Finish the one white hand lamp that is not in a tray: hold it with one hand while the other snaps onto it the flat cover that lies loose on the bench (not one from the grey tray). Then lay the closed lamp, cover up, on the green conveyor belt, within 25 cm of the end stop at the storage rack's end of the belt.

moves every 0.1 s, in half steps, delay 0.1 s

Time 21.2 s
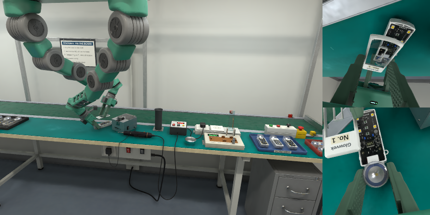C518 R395651586540580545575500434036e428551502 L399636598465585461575500434040e382547544

L505530486500500500500
L502516498
L500506500
hold
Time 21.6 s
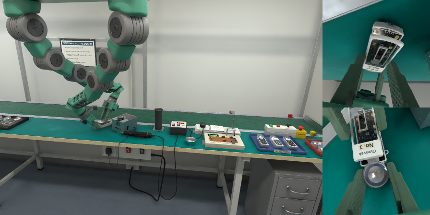C518 R394651586540580545575500434036e428551502 L401642594465585461574500433040e383549543

hold
L500506498500498500500
L502512496500496500500
L502512496
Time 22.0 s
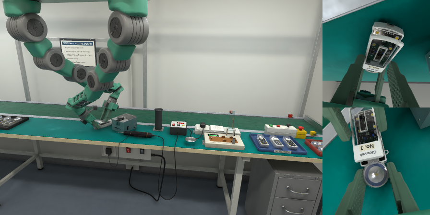C518 R394651586540580545575500434036e428551502 L401643593465585461575500434040e383549543

L500506500500498500510
L500504500500500500507
hold
L500502500
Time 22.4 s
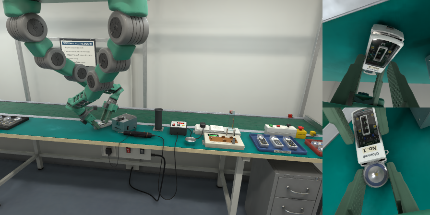C518 R394651586540580545575500434036e428551502 L401645593465585460576500435040e383549544

hold
hold
hold
L498496498500502500500
